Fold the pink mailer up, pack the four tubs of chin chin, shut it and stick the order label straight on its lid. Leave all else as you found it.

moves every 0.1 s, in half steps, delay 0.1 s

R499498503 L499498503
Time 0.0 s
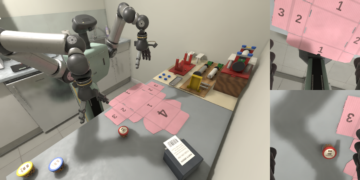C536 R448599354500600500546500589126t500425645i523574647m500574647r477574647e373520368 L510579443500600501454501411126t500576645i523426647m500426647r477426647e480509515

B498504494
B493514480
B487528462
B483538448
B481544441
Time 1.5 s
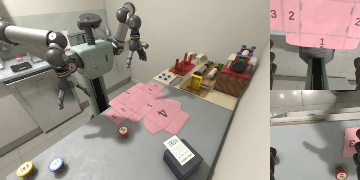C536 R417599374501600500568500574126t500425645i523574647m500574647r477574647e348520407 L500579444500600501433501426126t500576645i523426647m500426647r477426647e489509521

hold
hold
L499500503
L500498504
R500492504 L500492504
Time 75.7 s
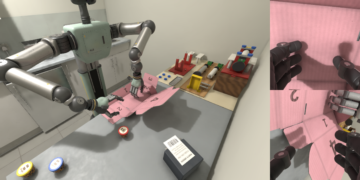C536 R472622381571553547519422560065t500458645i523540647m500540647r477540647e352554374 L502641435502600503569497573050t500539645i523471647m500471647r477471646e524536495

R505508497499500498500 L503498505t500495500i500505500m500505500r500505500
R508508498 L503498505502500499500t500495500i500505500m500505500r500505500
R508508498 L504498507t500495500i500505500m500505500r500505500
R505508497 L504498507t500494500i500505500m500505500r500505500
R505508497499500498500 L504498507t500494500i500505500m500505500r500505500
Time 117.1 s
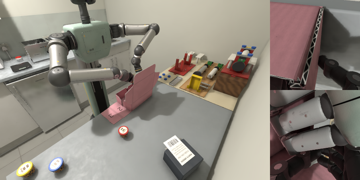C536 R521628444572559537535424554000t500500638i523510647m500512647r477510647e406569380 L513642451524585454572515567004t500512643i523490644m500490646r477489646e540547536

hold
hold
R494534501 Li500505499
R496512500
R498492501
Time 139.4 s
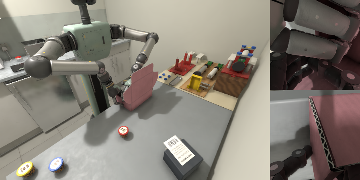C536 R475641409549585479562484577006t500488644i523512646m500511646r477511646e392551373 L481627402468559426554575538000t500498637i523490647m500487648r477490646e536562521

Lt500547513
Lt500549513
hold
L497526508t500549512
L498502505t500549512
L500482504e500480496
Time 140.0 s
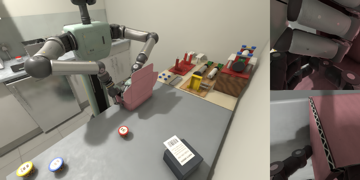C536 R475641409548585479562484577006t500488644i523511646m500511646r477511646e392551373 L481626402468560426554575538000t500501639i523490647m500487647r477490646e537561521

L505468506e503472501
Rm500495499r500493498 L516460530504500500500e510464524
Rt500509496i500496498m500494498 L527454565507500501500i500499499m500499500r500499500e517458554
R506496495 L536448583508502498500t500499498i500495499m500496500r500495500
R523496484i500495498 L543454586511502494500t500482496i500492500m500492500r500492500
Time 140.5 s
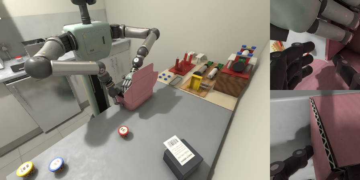C536 R476641409549585479561484577005t500490643i523512646m500513646r477513646e392551373 L484617408468563429554574541035t500542650i523490647m500490647r477490646e539553527

R532498474 L556468581515500490500t500482495i500489500m500490500r500489500
R533502472e511496503 L569482577521498484500t500490496i500488500m500489500r500488500e502448551
R532500470 L575486574525498483500t500500497i500488500m500488500r500488500e497446538
R532500470 L575488574527498482500t500507499i500488500m500488500r500488500e496456531
R531500473 L576490576526498480500i500491500m500490500r500491500e494460532
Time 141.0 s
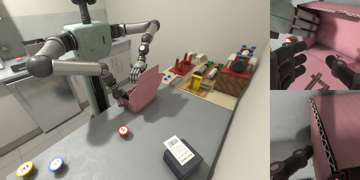C536 R484641402548585479562484577005t500490643i523512646m500512646r477512646e394550374 L501609430476576440561560552033t500527645i523476646m500477647r477476646e541540544

R531498473 L576488573526498480500m500494500e494462528
R533498472 L575490574526498480500t500503500e493466522
R534498471 L575490574526496480500e493466522
R533500472 L576490573526496480500
R530498471 L577490575526498480500
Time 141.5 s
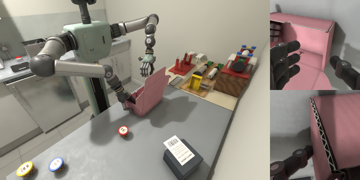C536 R493641394548585479561484577005t500490643i523512646m500512646r477512646e397550375 L522607450493591458568535564049t500534645i523468646m500467647r477467646e539530553

R519498481 L575490574526498480500
R508498494 L574490572526498480500
L552492552518498486500e496482500
L521496523
hold
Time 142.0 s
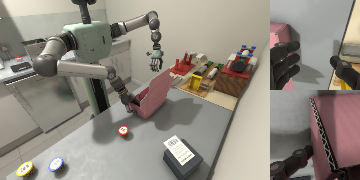C536 R498641389548585479561484577005t500490643i523512646m500512646r477512646e400551375 L542605469509597478570510570049t500534645i523467646m500467647r477467646e537525557

L497498499502500499500
hold
hold
hold
R496498500
R496500500 L496498500
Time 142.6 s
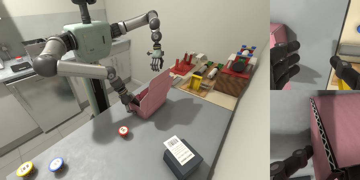C536 R498641389548585479561484577005t500490643i523512646m500512646r477512646e400551375 L543605469510597479570508571049t500534645i523467646m500467647r477467646e537525557

R496500500
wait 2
Rt500508496i500496499m500495498
Rt500504499i500498500m500498500r500497499
Rt500499500i500500499m500501500r500501500
Ri500501500
Rr500501500
Rt500499500i500501500m500501500r500501500
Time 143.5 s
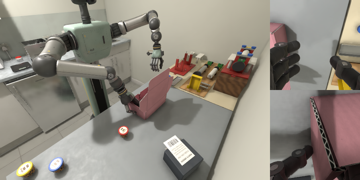C536 R498641389548585479561484577008t500488644i523514646m500514647r477514647e399551375 L543605469510597479570508571049t500534645i523467646m500467647r477467646e537525557

Rt500498500i500502500m500502500r500502500
Rt500493500i500505500m500506500r500505500
Rt500488501i500508500m500508500r500508500
hold
hold
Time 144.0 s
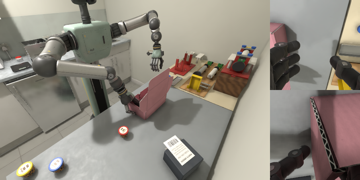C536 R498641389548585479562484577021t500481644i523520647m500520647r477520647e399551375 L543605469510597479570508571049t500534645i523467646m500467647r477467646e537525557

hold
hold
R499498503
hold
hold
hold
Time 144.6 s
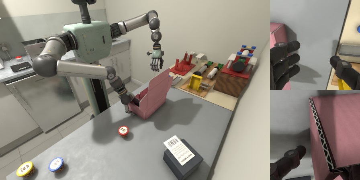C536 R498641389548585479562484577029t500476645i523523647m500523647r477523647e399551375 L543605469510597479570508571049t500534645i523467646m500467647r477467646e537525557

R501494502501500502500
R501484502501502506500
R500460500506502515500
R502434499509504527500t500499500i500501500m500501500r500501500
R501420497510506533500t500495500i500504500m500504500r500504500
R497420495511506535500t500492500i500508500m500508500r500508500e560438532
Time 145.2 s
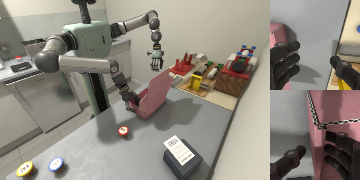C536 R498634389538591482564488576029t500476645i523523647m500523647r477523647e405545377 L543605469510597479570508571049t500534645i523467646m500467647r477467646e537525557

R475438477508504525500t500490500i500510500m500510500r500510500
R445462450505502513500t500488500i500511500m500511500r500511500
R424480432501502506500t500488500i500512500m500512500r500512500
R419484427500502504500t500487500i500512500m500512500r500512500e436476481
R429488433500500504500i500509500m500509500r500509500e447468489
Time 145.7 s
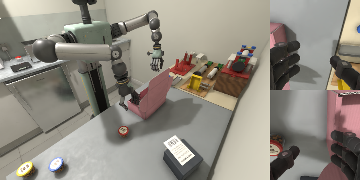C536 R488620380520597487568496573055t500463645i523536647m500536647r477536647e403535377 L543605469510597479570508571049t500534645i523467646m500467647r477467646e537525557

R444488441500500504500
R462494450
R478498457499502503500t500498500
R490500464
R503502471499500503500
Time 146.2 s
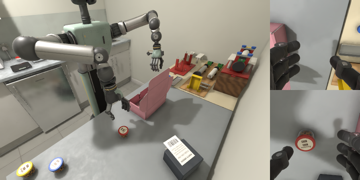C536 R475618364517598487569498573073t500454645i523544647m500544647r477544647e391531375 L543605469510597479570508571049t500534645i523467646m500467647r477467646e537525557

R510504477
R513504477
R512502476
R511502474
R509504475498500501500
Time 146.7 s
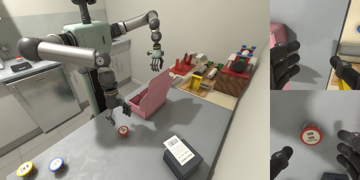C536 R478619356515598487569499573073t500454645i523544647m500544647r477544647e395532376 L543605469510597479570508571049t500534645i523467646m500467647r477467646e537525557

R510504477499500503500
R508502485
R502500495
hold
hold
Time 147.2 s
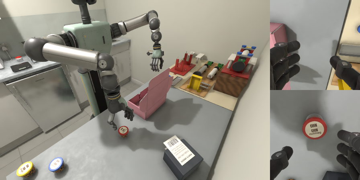C536 R480621351514598487569500572073t500454645i523544647m500544647r477544647e400533377 L543605469510597479570508571049t500534645i523467646m500467647r477467646e537525557

R498534501t500501500
R498568501501500497500t500502500i500499500m500499500r500499500
R498570501r500500499e508532498
R498552501t500505500i500498500m500498500r500498500
R497542504t500501500i500499500m500499500r500499500
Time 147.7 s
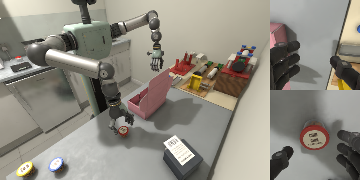C536 R480632351515598487569499572072t500455645i523544647m500544647r477544647e401538376 L543605469510597479570508571049t500534645i523467646m500467647r477467646e537525557

R497536504t500504500i500496500m500496500r500496500
R496522502t500506500i500493500m500493500r500493500
R497508499t500509500i500490500m500490500r500490500
Rt500511500i500489500m500489500r500489500
Rt500502500i500499500m500499500r500499500
